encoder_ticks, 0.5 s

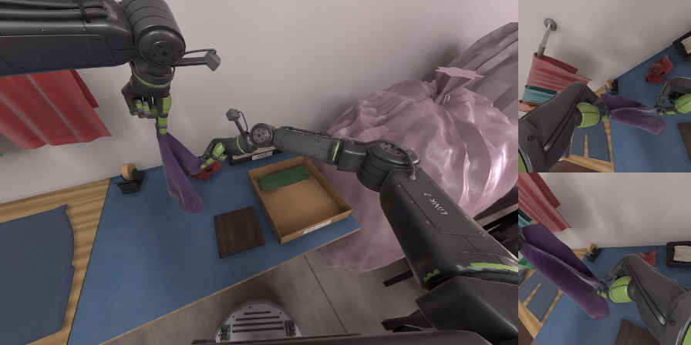R joints 82 15 -90 75 115 -31 40, 516 158 1043, -45 73 -51, 88 44 -15, 0, tips 15 39 125, 16 54 126, 6 45 63, -10 43 56, -22 42 51. L joints 131 32 -112 99 88 -103 89, 483 217 1191, -16 19 -97, -79 -61 1, 0, tips 17 -45 125, 16 -55 126, 6 -45 63, -10 -43 56, -22 -42 50. Torso joints 454. Base. Head -3 46. Camera 105 -3 1424, 69 -4 -72, -5 -100 0
2982,2222,1024,2907,3354,1696,2503,0,15,39,125,16,54,126,6,45,63,-10,43,56,-22,42,51,3542,2409,770,3176,3053,873,3059,0,17,-45,125,16,-55,126,6,-45,63,-10,-43,56,-22,-42,50,454,0,0,2048,2015,2572

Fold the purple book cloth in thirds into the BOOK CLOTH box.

3065,2222,1012,2893,3323,1592,2463,0,17,61,117,21,32,117,6,45,63,-10,43,56,-21,42,51,3544,2537,790,3277,3014,958,3049,0,17,-66,117,20,-33,118,6,-45,63,-10,-43,56,-21,-41,51,454,0,0,2048,2014,2572
